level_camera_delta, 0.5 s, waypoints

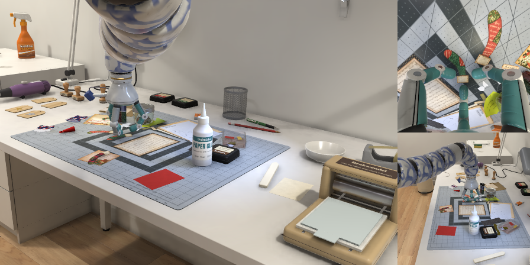R -206 403 1174, 1 100 3, 24 -3 97, 33, tips 0 -25 133, 21 12 133, -21 12 133. Camera 415, 1 32 95, 100 -3 0

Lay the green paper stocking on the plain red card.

R517515505496495501501t500500500i500500500m500501500
